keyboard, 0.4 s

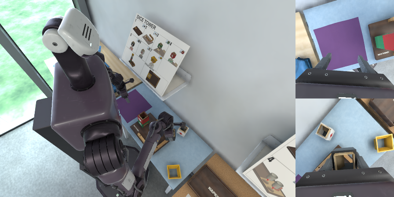R 142 940 406, 25 97 -1, -5 0 -100, 59. L -165 945 716, 20 98 7, 30 0 -95, 82. Base. Camera 1089, -1 80 59, 100 1 0

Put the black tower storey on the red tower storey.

R> a73 r31 w49 q16 x13
